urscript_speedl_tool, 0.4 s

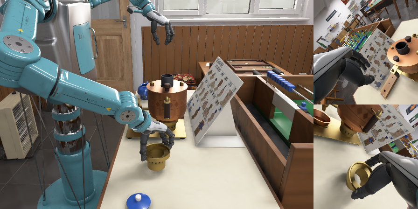R -8 455 671, 3 100 1, 78 -3 62, 88, tips 15 -4 125, 24 101 126, 6 98 125. L 23 173 1110, 8 100 -3, -92 9 39, 26, tips 15 -26 124, 23 -67 126, 6 -68 125. Base. Camera 529, 0 40 92, 100 1 0

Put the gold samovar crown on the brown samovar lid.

speedl(in_tool([0.000, 0.002, -0.061, 0.00, 0.00, 0.00]), a=5) # right
rq_move(60) # right
set_thumb([0.000, 0.000, 0.000]) # right
set_index([0.000, 0.000, 0.000]) # right
set_middle([0.000, 0.000, 0.000]) # right
speedl(in_tool([0.000, 0.000, 0.000, 0.00, 0.00, 0.00]), a=5) # left
rq_move(185) # left
set_thumb([0.000, 0.000, 0.000]) # left
set_index([0.000, 0.000, 0.000]) # left
set_middle([0.000, 0.000, 0.000]) # left
set_base([0.000, 0.000, 0.000])
